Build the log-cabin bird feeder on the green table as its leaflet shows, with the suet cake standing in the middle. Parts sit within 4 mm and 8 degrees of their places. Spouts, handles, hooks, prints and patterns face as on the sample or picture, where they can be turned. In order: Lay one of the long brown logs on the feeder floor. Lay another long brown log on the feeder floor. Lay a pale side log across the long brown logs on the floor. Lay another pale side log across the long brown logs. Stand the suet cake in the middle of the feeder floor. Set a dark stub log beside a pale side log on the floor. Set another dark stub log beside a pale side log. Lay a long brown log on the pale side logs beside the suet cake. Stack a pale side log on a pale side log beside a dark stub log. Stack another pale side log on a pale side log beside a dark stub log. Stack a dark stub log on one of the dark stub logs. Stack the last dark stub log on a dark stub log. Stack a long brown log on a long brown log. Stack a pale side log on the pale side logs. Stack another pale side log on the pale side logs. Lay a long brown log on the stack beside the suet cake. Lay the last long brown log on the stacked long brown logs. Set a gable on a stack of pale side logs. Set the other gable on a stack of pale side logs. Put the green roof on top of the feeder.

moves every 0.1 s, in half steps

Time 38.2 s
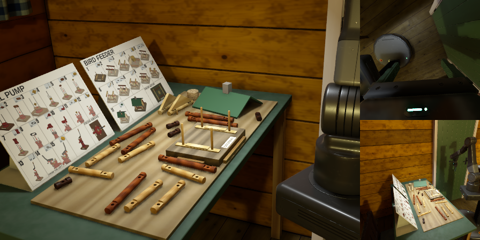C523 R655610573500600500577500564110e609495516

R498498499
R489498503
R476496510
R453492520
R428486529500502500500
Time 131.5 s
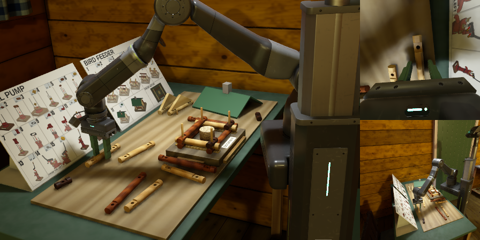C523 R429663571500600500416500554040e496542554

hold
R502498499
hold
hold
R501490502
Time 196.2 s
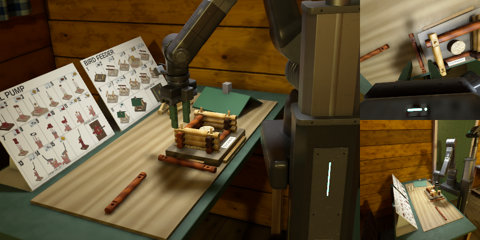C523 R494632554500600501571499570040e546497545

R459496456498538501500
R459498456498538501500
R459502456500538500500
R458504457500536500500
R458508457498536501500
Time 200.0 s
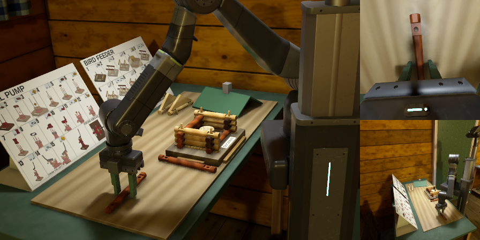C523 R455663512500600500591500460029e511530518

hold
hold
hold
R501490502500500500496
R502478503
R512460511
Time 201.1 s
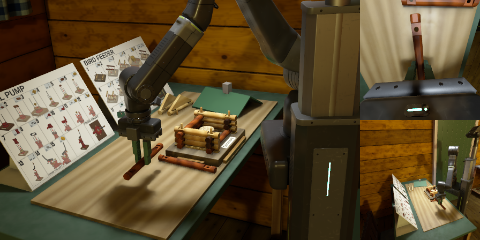C523 R470644526500600500591500458019e525513528

R575462565500502500500
R575466565
R576470567502502499500
R578474569
R578476569500502500500
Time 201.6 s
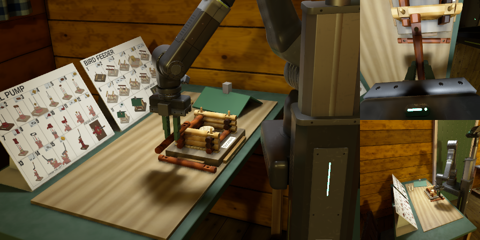C523 R491636544500600500590500457019e540501539

R578476569500502500500
R578480569502502499500
R578484569502502499500
R578486569
R578488569500502500500
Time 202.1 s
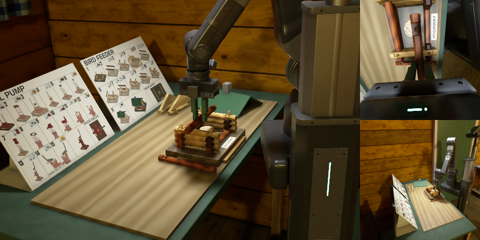C523 R512631563500600500589500455019e556493549

R572494565
R563502557502502499500
R549508543
R532510528
R518510516
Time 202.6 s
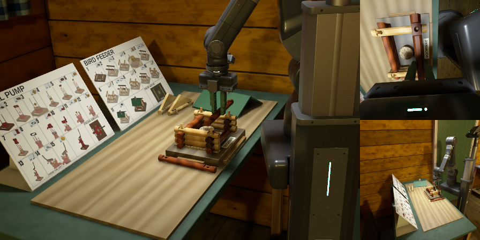C523 R525632575500600500589500454019e563491554

R508510507
hold
hold
hold
R501506502
R501514502
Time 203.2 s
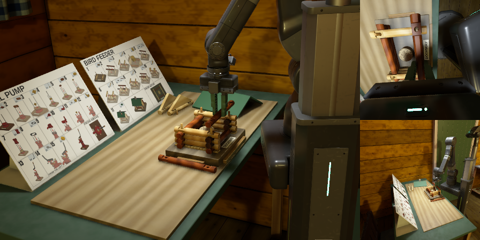C523 R526634575500600500589500454019e560492555

R501518502
R503518500
R503518500
R502518499
R500524500
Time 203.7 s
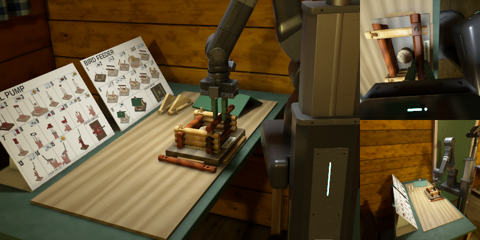C523 R526638575500600501589500454019e555493555

R500530500
R501516502
R503506500
hold
hold
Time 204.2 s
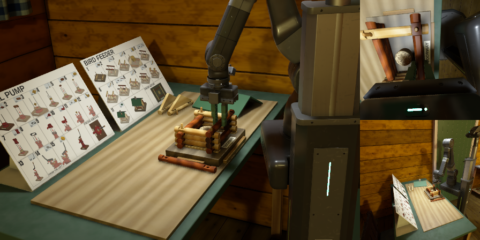C523 R526642575500600500589500454019e549496556

hold
hold
R503500500500500500521
hold
hold
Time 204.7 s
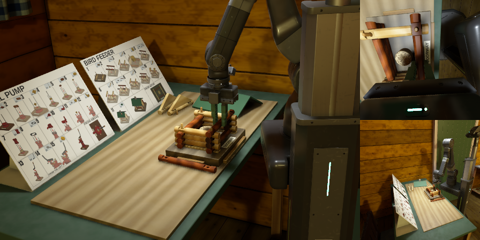C523 R526642575500600500589500454019e549496556

hold
hold
R501500502
R501492502
R500478500
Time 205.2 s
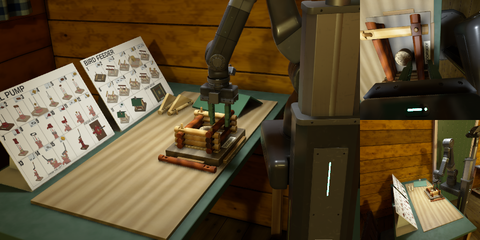C523 R526642575500600500589500454040e550496556

R498464497498494501500
R493450491500484500500
R488450484500476500500
R482460481500468500500
R477470477500464500500
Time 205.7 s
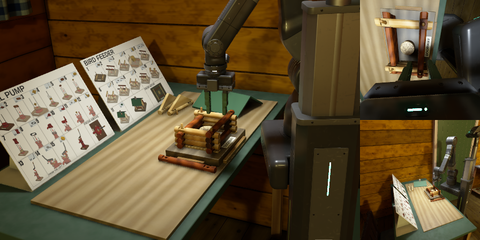C523 R523630572500600500596500471040e564491553

R474478474500464500500
R473484473500464500500
R472490471500464500500
R472494471498466501500
R472500471497466500500
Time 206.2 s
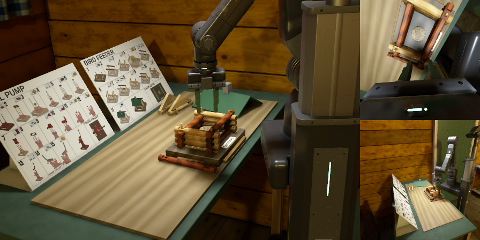C523 R515626564500600500600500505040e565491550

R472504471500464500500
R472510471500464500500
R472514471500466500500
R473518473500466500500
R476522476498464501500
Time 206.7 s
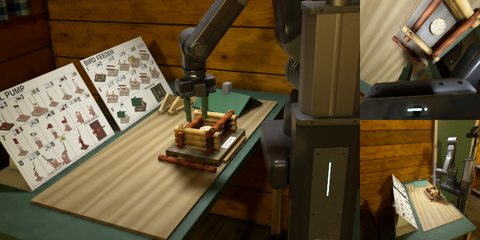C523 R506629556500600501592499538040e556493547

R478526479498464501500
R481528479500464500500
R482532481500464500500
R486534486498466501500
R487536487498466501500
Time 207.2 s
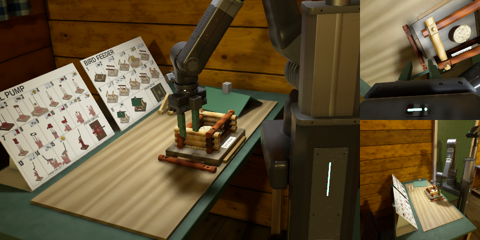C523 R501638550500600500574500567040e545498543

R491540489500464500500
R494542492500466500500
R495540497498472501500
R496536498498482501500
R499528498500492500500
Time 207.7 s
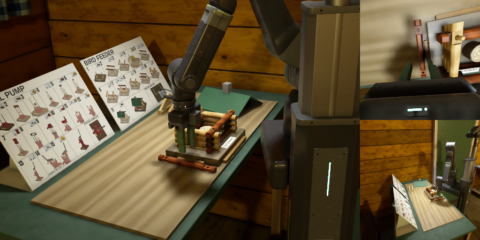C523 R498649548500600500552500585040e533505539

R502520499
R501512502
hold
hold
hold
R503508500500498500500
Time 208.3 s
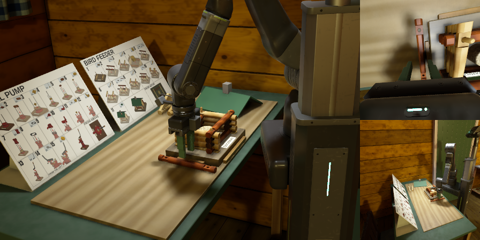C523 R498652548500600500552500586040e530507538

R504516502
R504522502
R501526502
R500524500
R501518502
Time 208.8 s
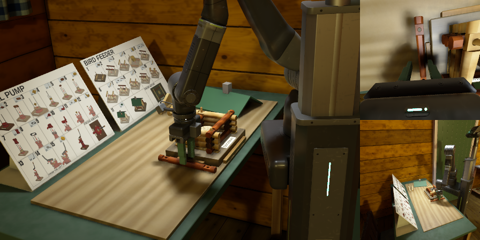C523 R498658548501600500551500586040e524511537

R503512500
R502508499
R499502496
R495500491
R493498488
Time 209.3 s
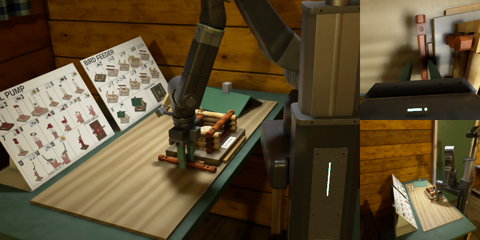C523 R498660547500600500551500586040e522513536

R493498485
R493500485
R493500488
R495500494
R500502500
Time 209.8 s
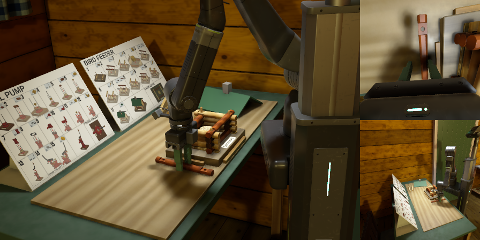C523 R495661543500600500551500586040e522514533

R505504506
R507506509
R506508508
R505508506
R504504505
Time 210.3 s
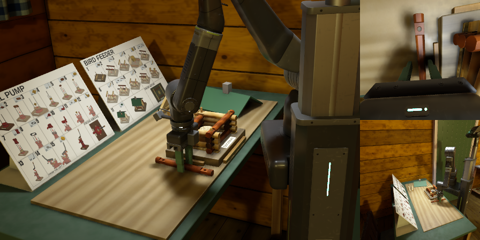C523 R496663544500600500551500586040e520515534

R504500505
hold
hold
hold
R500500500498500501476
hold
